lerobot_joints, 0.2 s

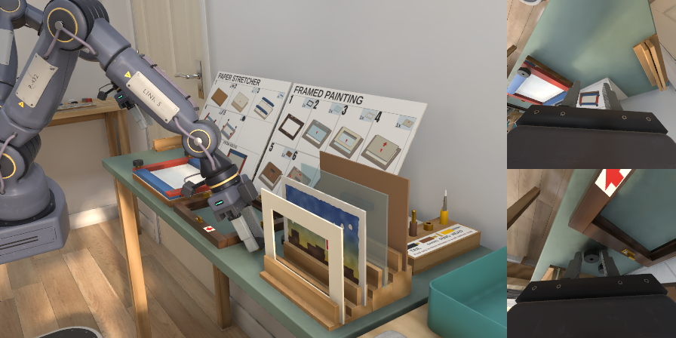R joints 28 29 -21 93 -16 20 18, 434 -595 19, 28 -33 -90, 77 64 0, 37. L joints 2 19 9 108 -8 35 -37, 487 143 124, 30 -32 -90, 71 70 -1, 42. Torso joints 439. Base. Camera -2 -1338 440, 48 82 -31, 85 -52 -5
{"right_j1.pos": 27.5, "right_j2.pos": 29.0, "right_j3.pos": -21.3, "right_j4.pos": 93.4, "right_j5.pos": -16.1, "right_j6.pos": 19.8, "right_j7.pos": 17.8, "right_grip.pos": 33, "left_j1.pos": 1.9, "left_j2.pos": 19.2, "left_j3.pos": 8.6, "left_j4.pos": 108.2, "left_j5.pos": -8.3, "left_j6.pos": 35.5, "left_j7.pos": -36.8, "left_grip.pos": 38, "t1.pos": 439.3, "forward.pos": 0.0, "left.pos": 0.0, "turn_left.pos": 0.0}

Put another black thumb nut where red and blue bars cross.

{"right_j1.pos": 27.5, "right_j2.pos": 29.0, "right_j3.pos": -21.3, "right_j4.pos": 93.4, "right_j5.pos": -16.1, "right_j6.pos": 19.9, "right_j7.pos": 17.8, "right_grip.pos": 0, "left_j1.pos": 1.9, "left_j2.pos": 19.2, "left_j3.pos": 8.6, "left_j4.pos": 108.2, "left_j5.pos": -8.3, "left_j6.pos": 35.5, "left_j7.pos": -36.8, "left_grip.pos": 38, "t1.pos": 439.3, "forward.pos": -0.2, "left.pos": -0.2, "turn_left.pos": 0.0}
